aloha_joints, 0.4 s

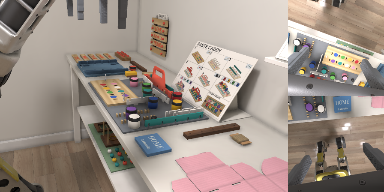R joints 149 30 -116 90 -41 98 -128, 378 -138 408, 0 0 -100, 0 -100 0, 110. L joints 150 35 -117 96 -43 99 -128, 368 165 398, 0 0 -100, 0 100 0, 110. Torso joints 380. Base. Camera 55 -828 487, 50 78 -37, 85 -52 6
[2.621, 0.616, -2.042, 1.668, -0.748, 1.721, -2.233, 1.00, 2.602, 0.517, -2.032, 1.576, -0.715, 1.718, -2.231, 1.00, 0.380, 0.000, 0.000, 0.000]

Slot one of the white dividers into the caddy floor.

[2.623, 0.616, -2.041, 1.671, -0.746, 1.721, -2.230, 1.00, 2.605, 0.521, -2.032, 1.579, -0.715, 1.720, -2.230, 1.00, 0.380, 0.111, -0.010, -0.192]
